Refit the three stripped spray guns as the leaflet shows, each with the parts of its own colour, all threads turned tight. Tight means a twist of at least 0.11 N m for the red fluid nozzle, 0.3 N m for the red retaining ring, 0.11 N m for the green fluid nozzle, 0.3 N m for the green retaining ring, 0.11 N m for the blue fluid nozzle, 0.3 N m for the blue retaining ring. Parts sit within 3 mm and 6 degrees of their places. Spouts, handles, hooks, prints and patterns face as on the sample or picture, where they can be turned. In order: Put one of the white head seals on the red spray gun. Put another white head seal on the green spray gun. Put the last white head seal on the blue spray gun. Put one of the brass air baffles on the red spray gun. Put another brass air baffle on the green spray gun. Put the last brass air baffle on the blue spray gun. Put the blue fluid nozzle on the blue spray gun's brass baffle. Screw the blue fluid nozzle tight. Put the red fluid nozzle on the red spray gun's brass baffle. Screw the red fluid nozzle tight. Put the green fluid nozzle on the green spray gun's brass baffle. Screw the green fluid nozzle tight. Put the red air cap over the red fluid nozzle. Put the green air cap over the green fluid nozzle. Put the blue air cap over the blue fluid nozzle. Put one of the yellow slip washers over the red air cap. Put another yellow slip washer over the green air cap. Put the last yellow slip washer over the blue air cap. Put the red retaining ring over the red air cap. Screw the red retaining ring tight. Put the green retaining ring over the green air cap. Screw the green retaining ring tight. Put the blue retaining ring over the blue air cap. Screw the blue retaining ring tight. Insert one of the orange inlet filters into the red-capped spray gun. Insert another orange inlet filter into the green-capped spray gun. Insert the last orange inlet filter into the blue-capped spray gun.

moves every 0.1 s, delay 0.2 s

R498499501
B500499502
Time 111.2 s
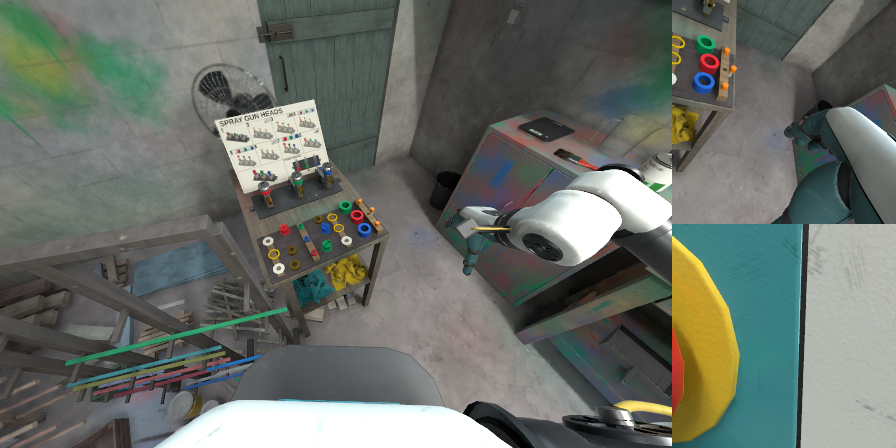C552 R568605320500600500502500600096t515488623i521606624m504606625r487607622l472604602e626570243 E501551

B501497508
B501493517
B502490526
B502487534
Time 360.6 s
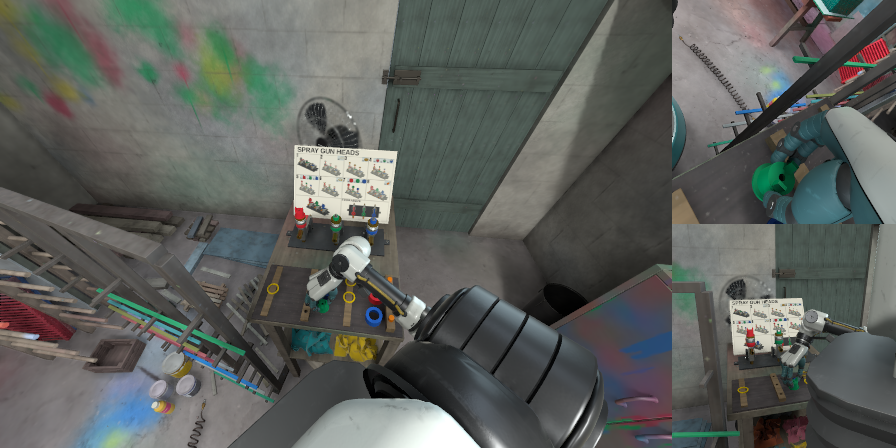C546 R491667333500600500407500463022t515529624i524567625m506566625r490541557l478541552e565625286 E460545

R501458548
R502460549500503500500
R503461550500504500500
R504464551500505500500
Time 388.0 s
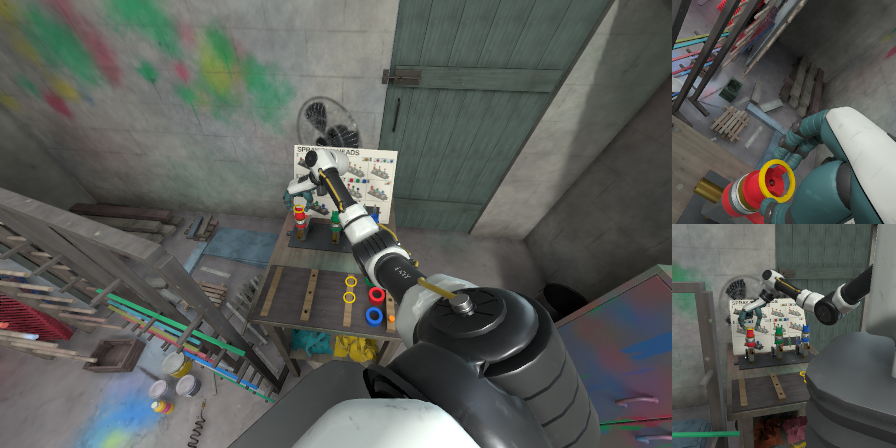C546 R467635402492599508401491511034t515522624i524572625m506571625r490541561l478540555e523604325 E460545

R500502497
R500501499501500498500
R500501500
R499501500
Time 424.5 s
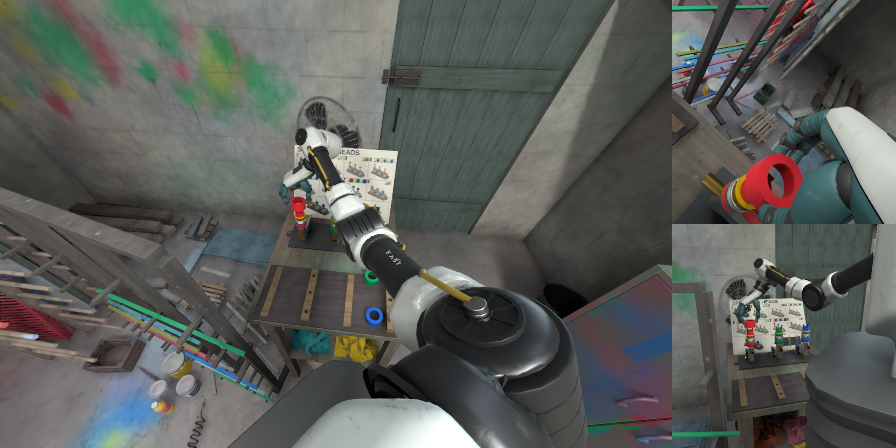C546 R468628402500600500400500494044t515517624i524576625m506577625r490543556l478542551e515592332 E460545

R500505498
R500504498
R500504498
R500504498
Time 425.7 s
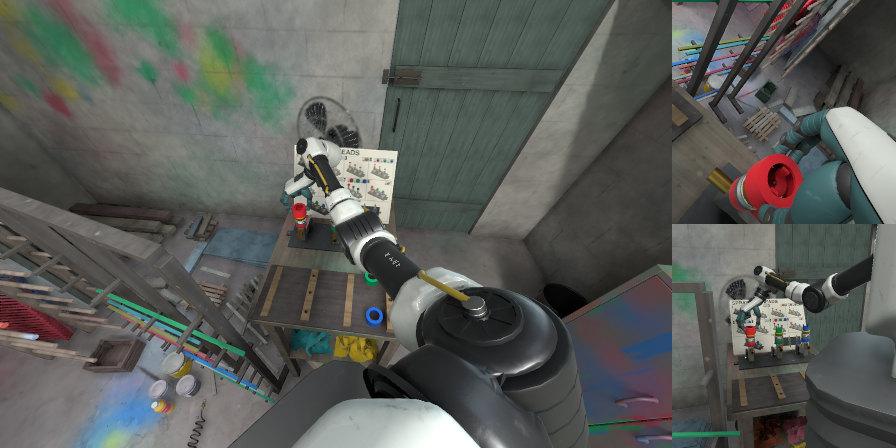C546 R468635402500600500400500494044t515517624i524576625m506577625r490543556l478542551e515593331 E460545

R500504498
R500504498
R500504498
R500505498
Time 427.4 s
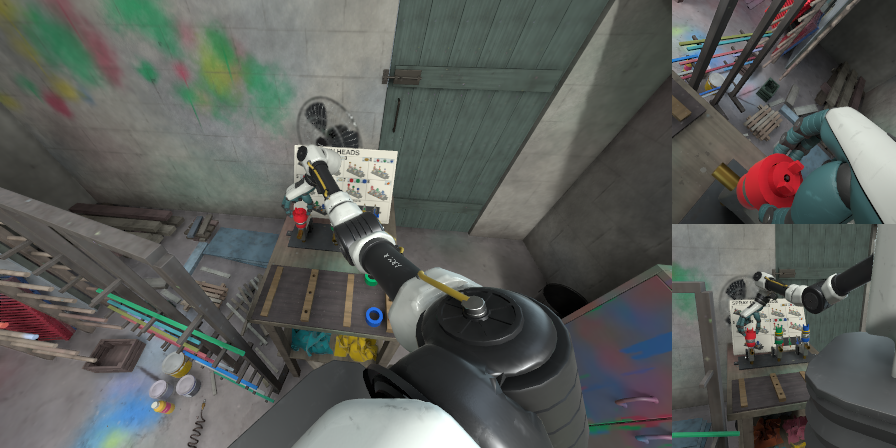C546 R468641402500600500400500494044t515517624i524576625m506577625r490543556l478542551e514593330 E460545

R500499498500526500500
R500498498500534500500
R500498498500535500500
R500499499500535500500i498489499m501490498
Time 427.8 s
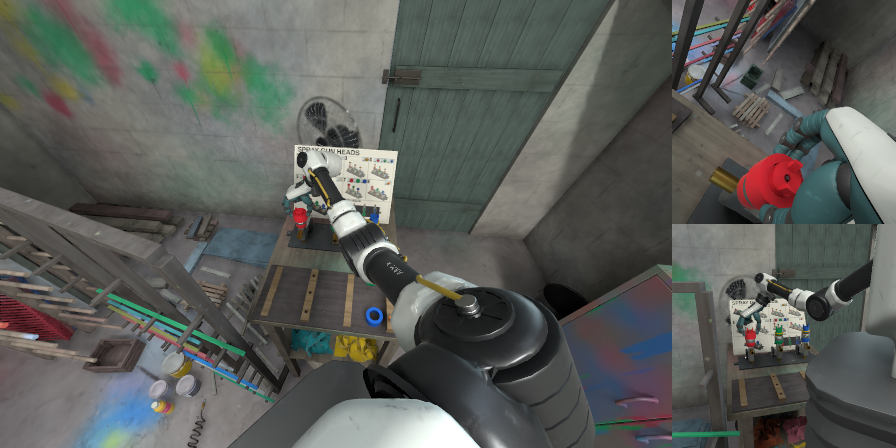C546 R468641402500600500402500521044t514518624i524576625m506577625r490543556l478542551e518602325 E460545

R500498499501533500500
R500498498501522500500
hold
hold
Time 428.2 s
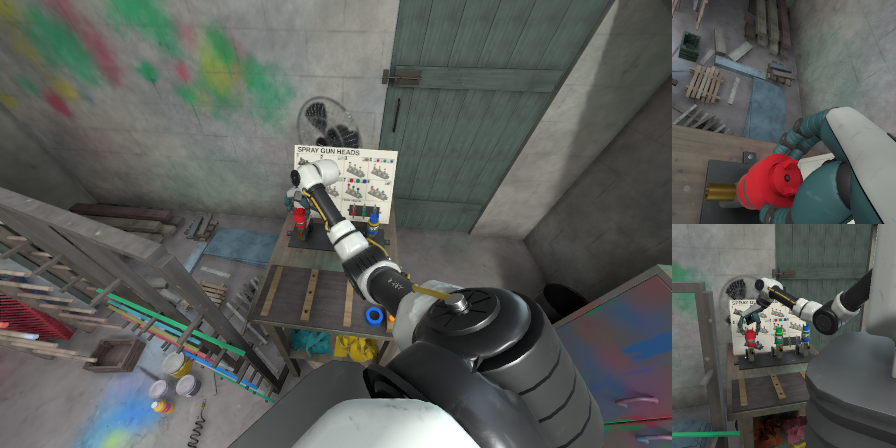C546 R468641402500600500419500558044t513518624i524576626m507578625r490543556l478542551e519610318 E460545

Rt504519497i498489498
hold
Rt502510499i499494499m500495499
Rt499500500i501500500m500499500
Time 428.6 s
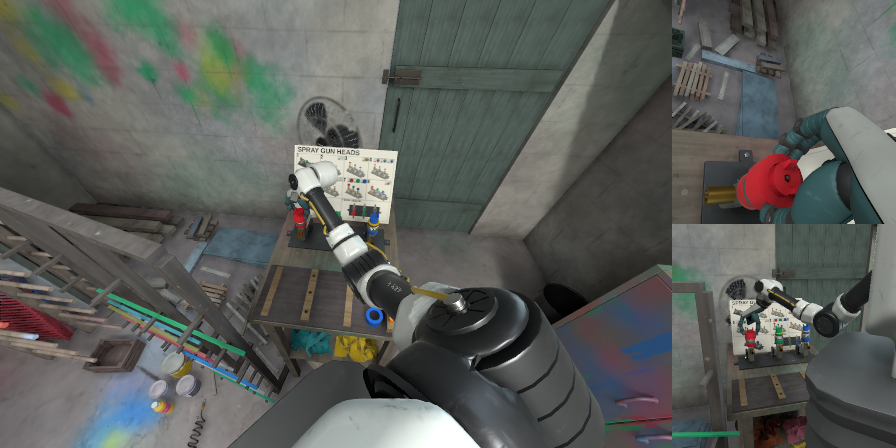C546 R468641402500600500420500559044t514518624i524576626m507578625r490543556l478542551e519611318 E460545

Rt499498500i500502500m500502500
Rt499496500i500504500m500504500
Rt500490500i499511500m500510500r500499502l500499501
Rt501483500i499518499m500518499r500497503l501498505
Rt501487500i500513500m500512500r500499505l500499503
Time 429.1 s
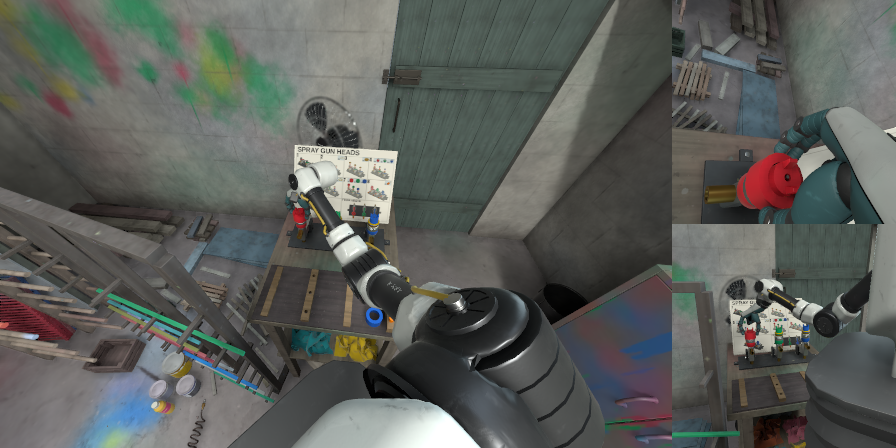C546 R468641402500600500420500559056t513512624i524582626m507583626r490543556l478542551e519611318 E460545

Rt501493500r500499503l501499505
Ri501500500m499500500r500500502l500499504
R500498499i500499500r500500502
Rr500500502l500499502
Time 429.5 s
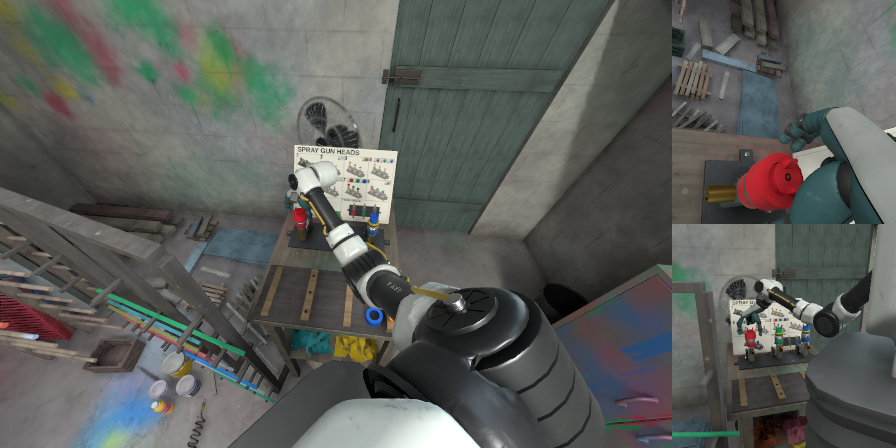C546 R468641402500600500420500559081t514499625i524595626m507595625r490541561l478540557e519611318 E460545

Rr500500502
Rr500500502l501500501
Rr500500502
Rr500500502
R498498499
R488500504
R477501507
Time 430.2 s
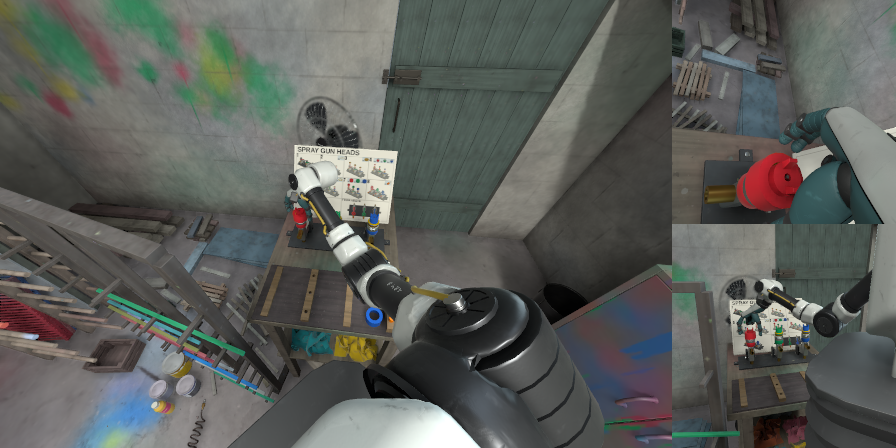C546 R468641402500600500420500559081t514499625i524595626m506595625r490541565l479539559e519611318 E460545

R473500505500499500500
R476499500
R478498500500498500500t502507501
R479498504t500511502
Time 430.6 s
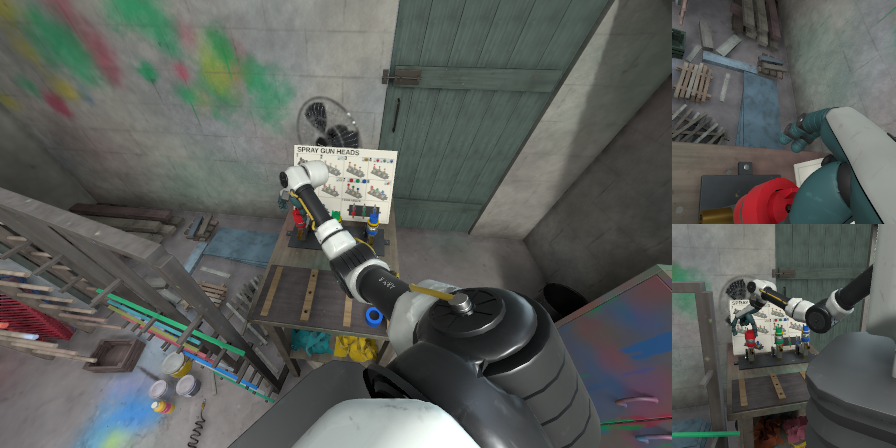C546 R459642404500600499419501559089t516491623i524595626m506595625r490541565l479539559e510606320 E460545

R483498510t497512502
R488498514501499500500t494513501
R495498518501498500500t491511501
R502498519t489508500
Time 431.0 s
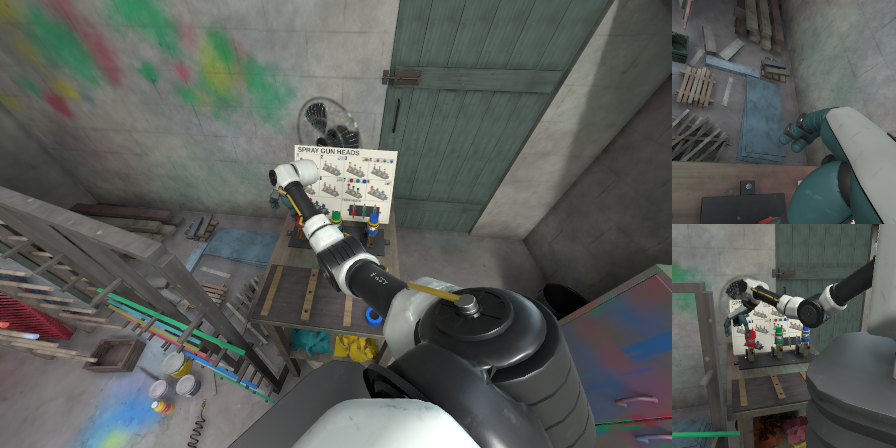C546 R453642407500600499418501558081t522498624i524595626m506595625r490541565l479539559e504601322 E460545

R509499517501498500500t488504500
R514499513501498500500t489499499
R518499508501498500500t492494499
R520499502500498500500t495491499
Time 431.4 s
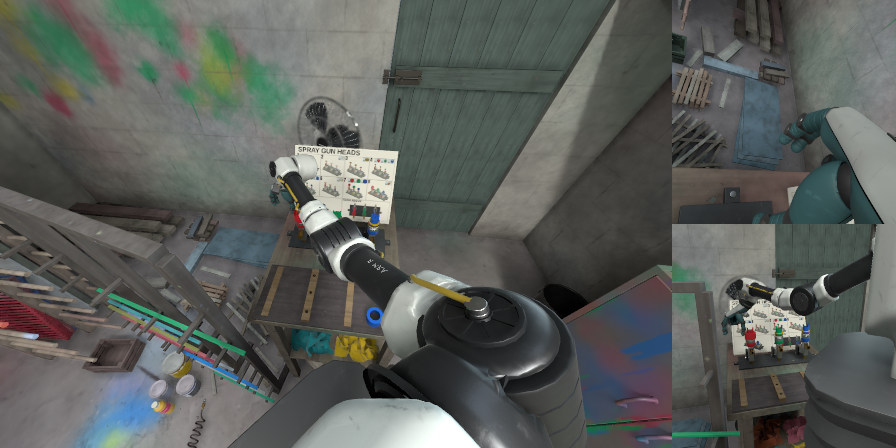C546 R454642413500600499417501556070t514510625i524595626m506595625r490541565l479539559e503592327 E460545

R520499495500498500500t498488499
R518499489500498500500t501487499
R515499483t505486499
R509499480500499500500t508487499
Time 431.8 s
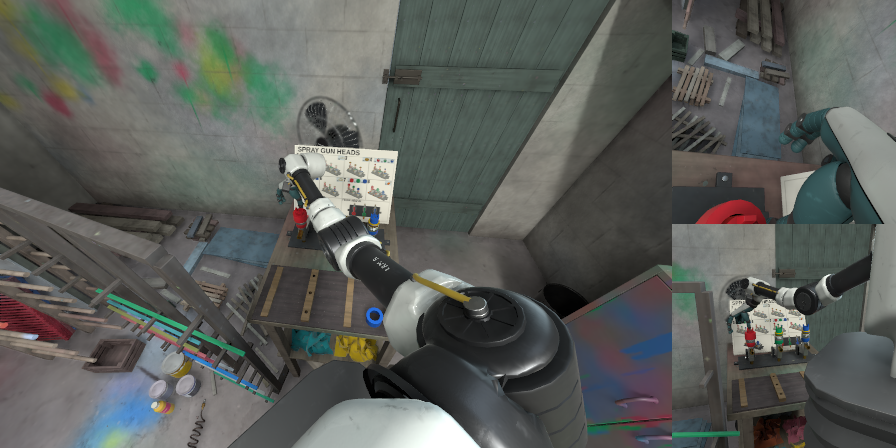C546 R460642413500600500416500554074t506505624i524595626m506595625r490541565l479539559e508596326 E460545

R502499478500499500500t510491500
R495499479t512496500
R488499481500499500500t511501501
R484499485t510505501
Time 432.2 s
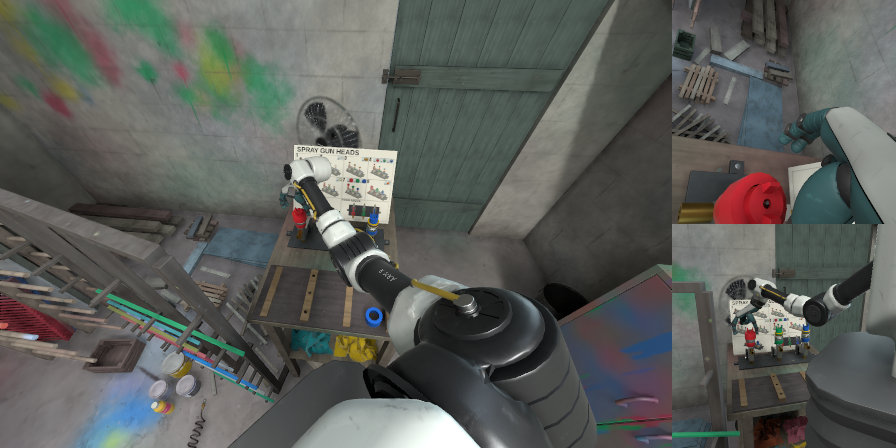C546 R462642407500600500415500552089t510490623i524595626m506595625r490541565l479539559e512604322 E460545

R480499491500499501500t507507502
R480499498t503509502
R482498505500499500500t499510501
R485498510500498500500t497511501
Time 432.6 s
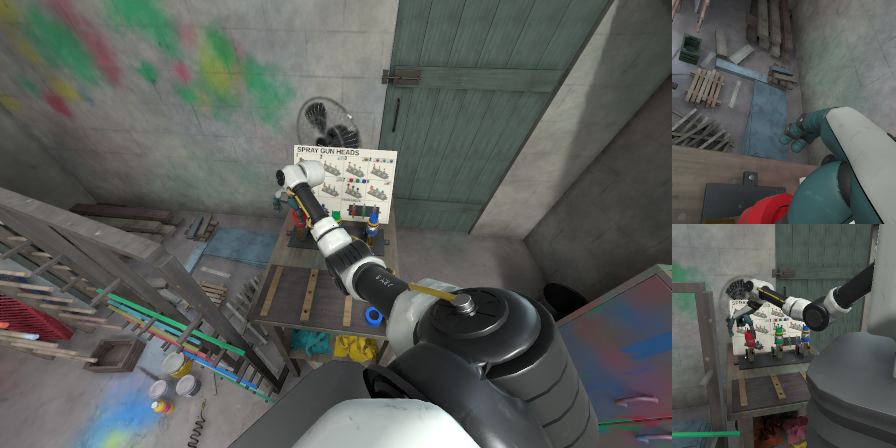C546 R456642404500600500414500551089t522491623i524595626m506595625r490541565l479539559e508605321 E460545

R491498514t494510501
R497498517t492507501
R504498517501499500500t490504501
R510498516501498500500t488501500
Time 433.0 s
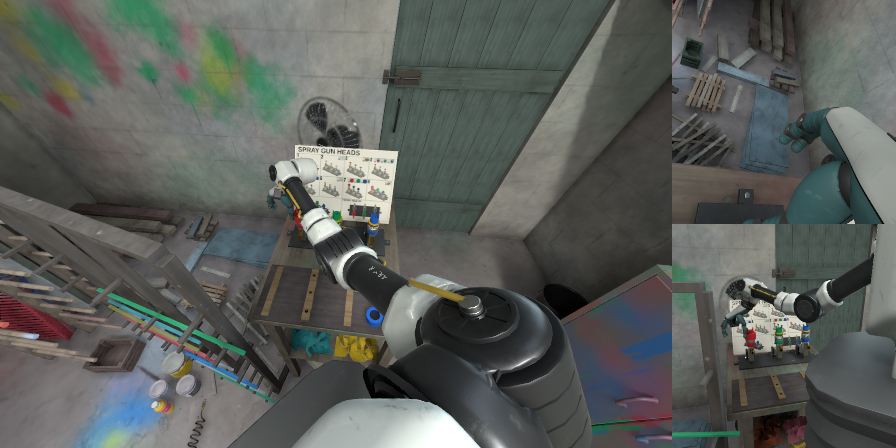C546 R451642408500600499413500550077t524503624i524595626m506595625r490541565l479539559e503596325 E460545

R516499512t488497499
R520499507500498500500t489493499
R522500500500498499500t492489499
R521499493t497486499
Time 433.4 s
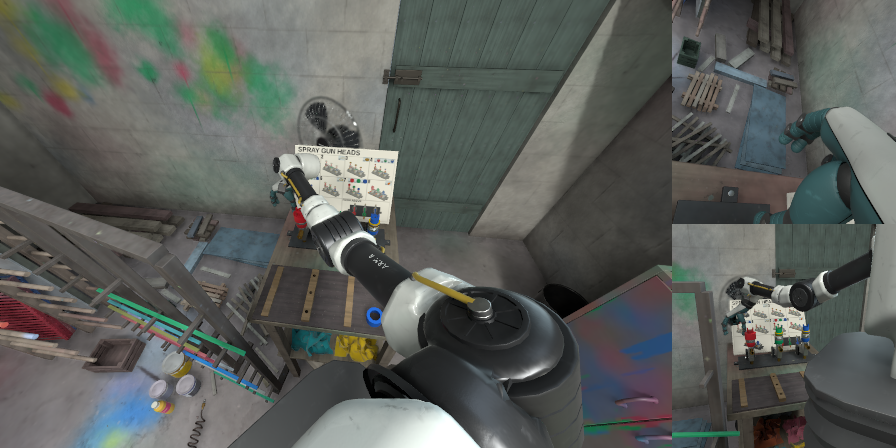C546 R455642413500600500413500548069t512511625i524595626m506595625r490541565l479539559e504590328 E460545

R517500487500498500500t502486499
R512499482t506488499
R506499479500499500500t508491499
R500499478500499500500t510495499
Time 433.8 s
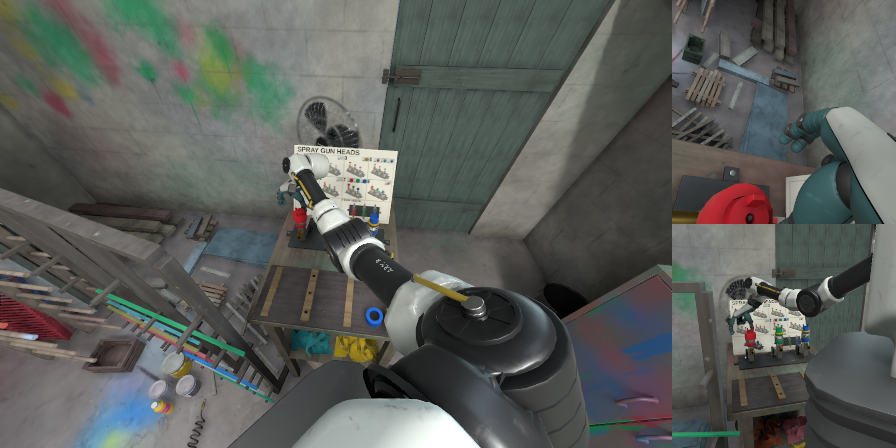C546 R461642410500600500411500546082t505498624i524595626m506595625r490541565l479539559e510598326 E460545

R493499480500499500500t511499500
R488499483t511503501
R483498488500499500500t509505501
R479498493t506508502
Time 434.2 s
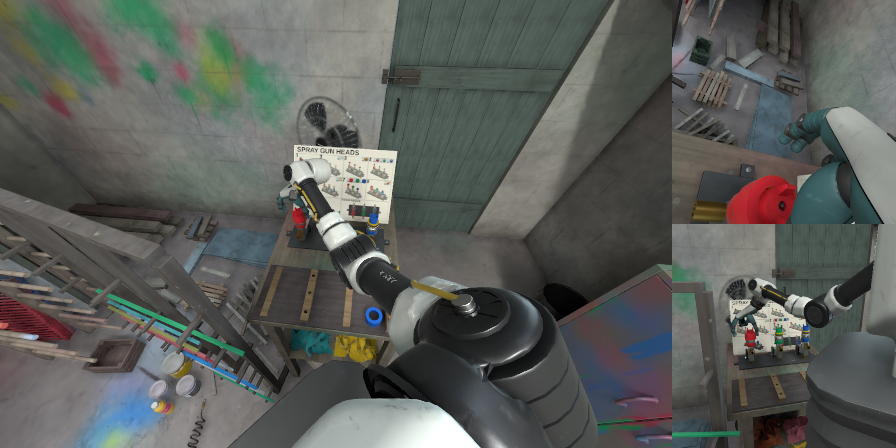C546 R460643404501600500411500545090t514490622i524595626m506595625r490541565l479539559e511604322 E460545

R479498500500499500500t502509501
R482498506500499500500t498509501
R487498512500498500500t495509501
R492497516t493506501
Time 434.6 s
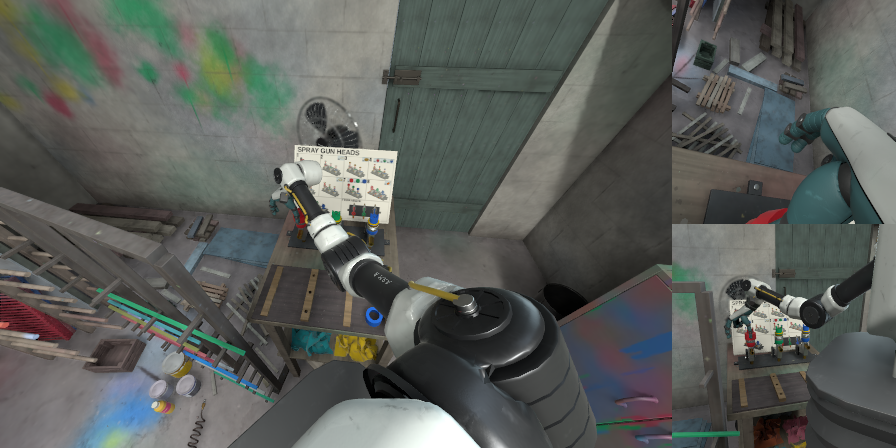C546 R453643403501600499410501543083t523497624i524595626m506595625r490541565l479539559e506602322 E460545

R499497518t491505501
R505498518501498500500t489502500
R512498516t487499500
R517499512501498500500t488495499
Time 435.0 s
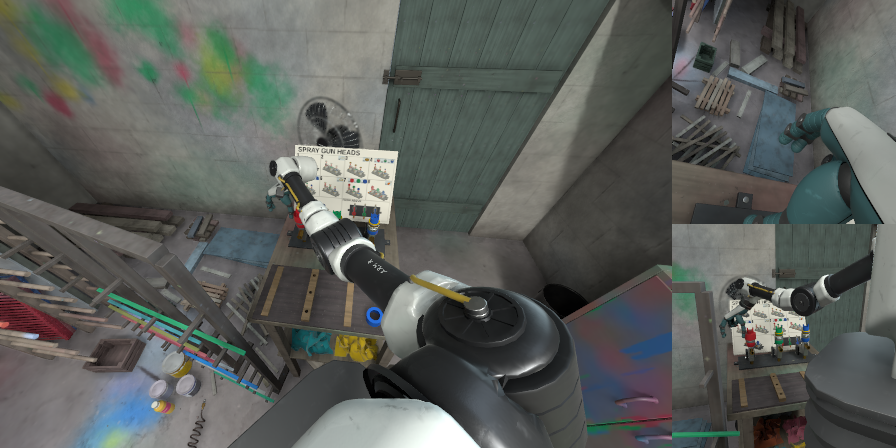C546 R451643409500600499409501542073t521507625i524595626m506595625r490541565l479539559e502591328 E460545

R522499506501498500500t491491499
R523499500t495488499
R522499492500499500500t499487499
R518499485500499500500t503488498
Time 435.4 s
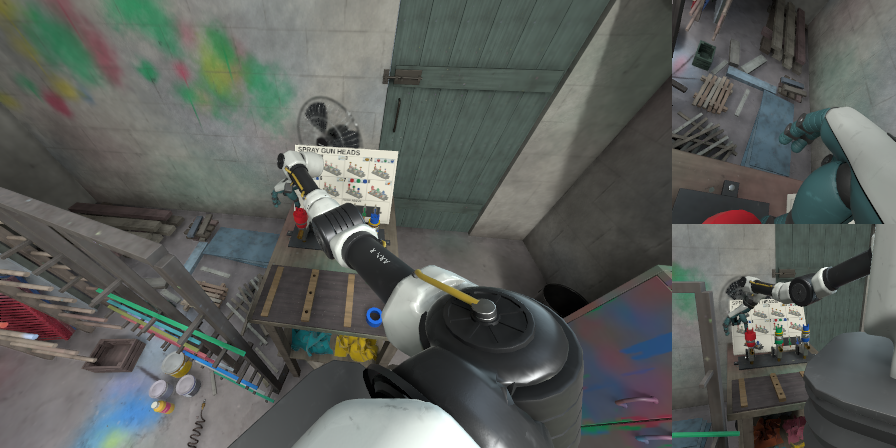C546 R457643413500600500408500540074t508506625i524595626m506595625r490541565l479539559e505588329 E460545

R512499480500498500500t505490499
R505499477t507493499
R497498477500499500500t507498500
R494498479500499500500t506502501
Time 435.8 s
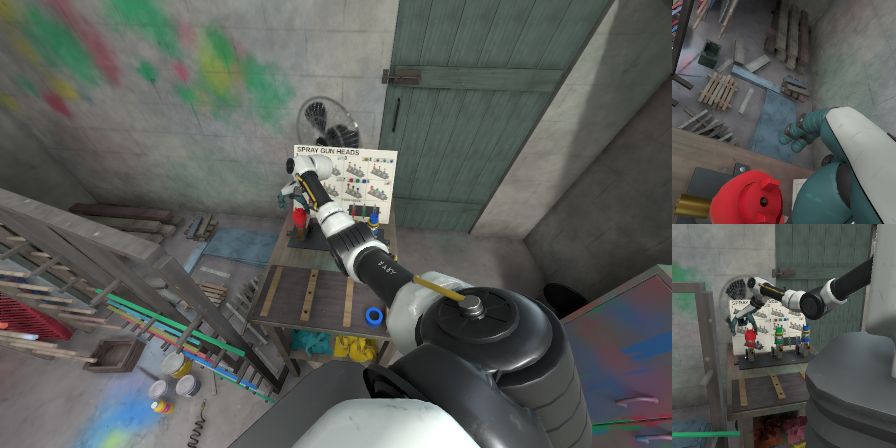C546 R462643407500600500408500538087t510493623i524595626m506595625r490541565l479539559e512600325 E460545

R507497487t505504501
R522496495500499500500t504505501
R523497499t501505501
R512497499t499503501
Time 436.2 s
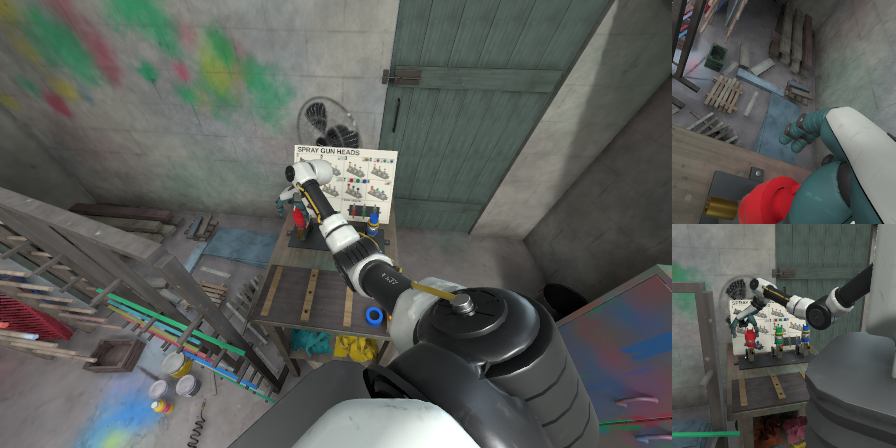C546 R465643402500600500407500537084t517495624i524595626m506595625r490541565l479539559e517606322 E460545

hold
Rt499501500
Rt499501500
hold
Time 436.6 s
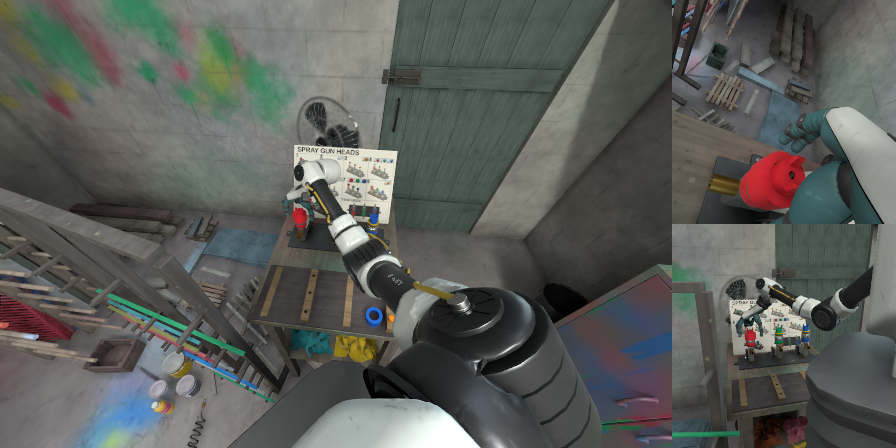C546 R468643402500600500407500537081t516498625i524595626m506595625r490541565l479539559e519606322 E460545

R498498499
R488499501
R477499503500501500500
R474498500500502500500
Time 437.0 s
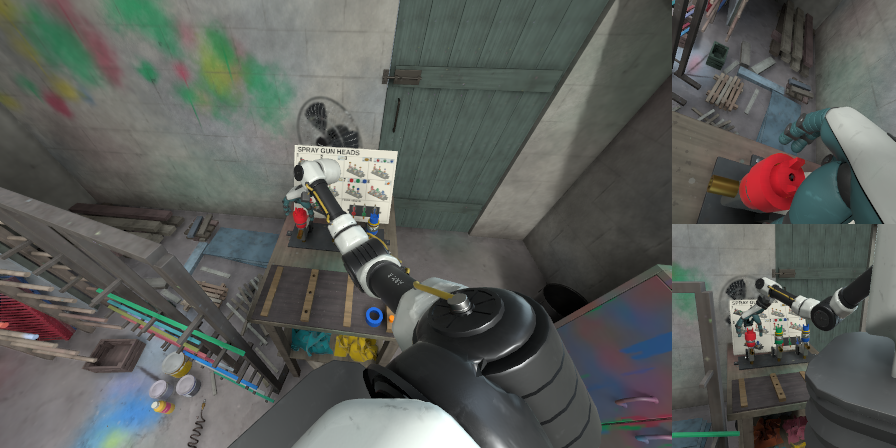C546 R466643403500600500407500537081t515499625i524595626m506595625r490541565l479539559e517606323 E460545

R478497496500503500500
R480497494t501506501
R480496497501502501500t500510502
R480497503501502500500t498513502
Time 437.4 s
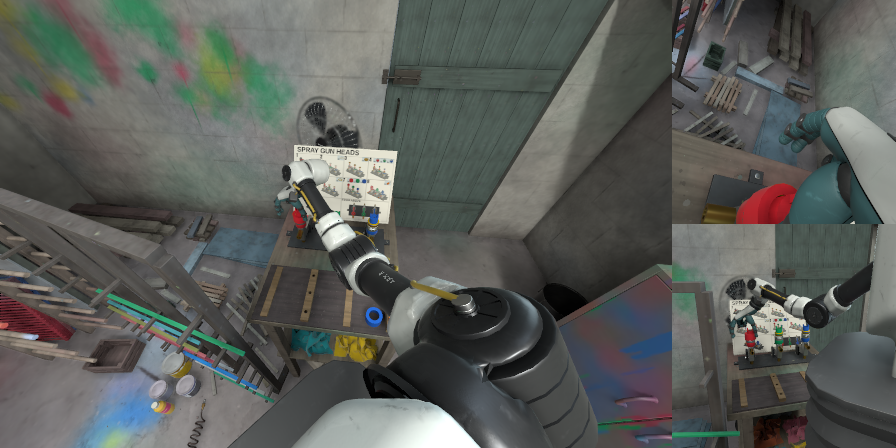C546 R458643402500600499408501540090t517490623i524595626m506595625r490541565l479539559e510604322 E460545

R483497508501503500500t495514502
R487498514t493514501
R493498517501502500500t491510500
R499498519t490505500
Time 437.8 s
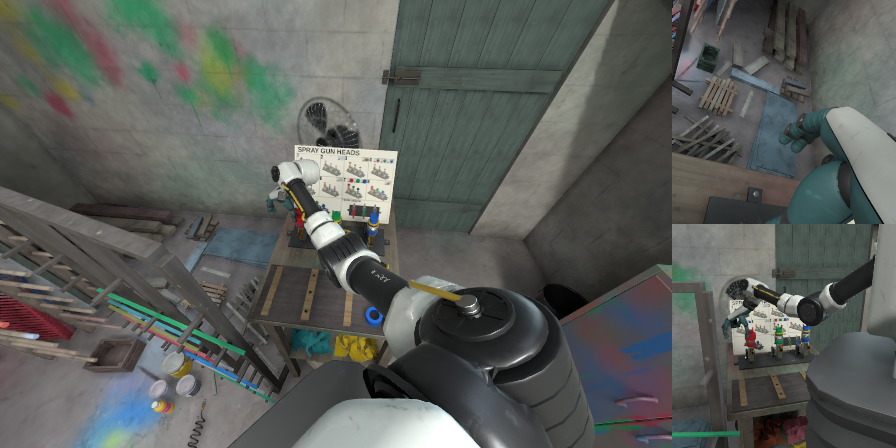C546 R452643404500600499410500543078t521502625i524595626m506595625r490541565l479539559e505599323 E460545

R504498519501502500500t491501500
R510497517500502500500t493497499
R515497514500502500500t495494499
R518497508501502500500t500493499
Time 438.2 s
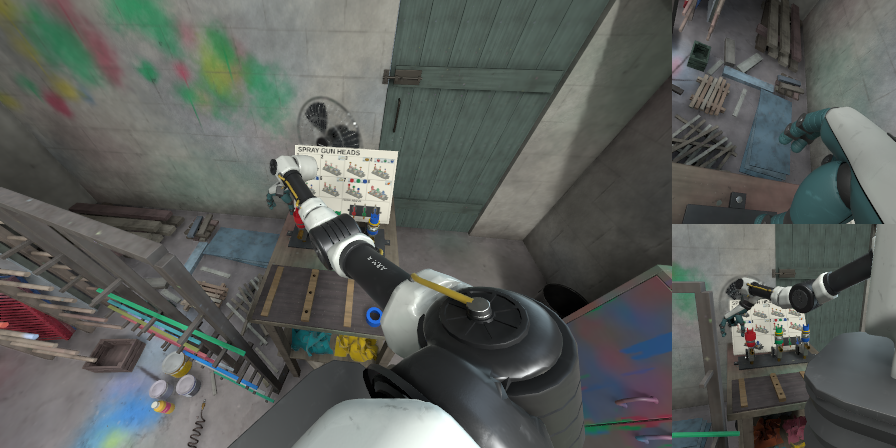C546 R452643411500600499411500545072t512507625i524595626m506595625r490541565l479539559e501589328 E460545

R519498503501502500500t502492500
R520499496500502500500t503492500
R519498491500502500500t504491500
R516499485500503500500t506491499
